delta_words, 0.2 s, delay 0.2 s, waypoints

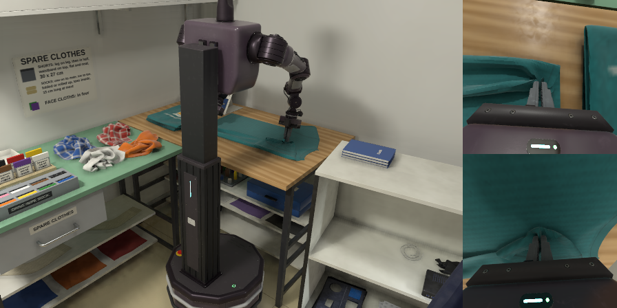R 316 831 1924, -16 96 -21, 80 0 -60, 4. L -119 834 2130, -35 82 -46, -79 0 61, 5. Base. Camera 1661, 1 43 90, 100 -2 0

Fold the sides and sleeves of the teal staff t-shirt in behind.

R away 1 tipaway 0 open 1 L away 2 tipaway 0 open 1 B500500500
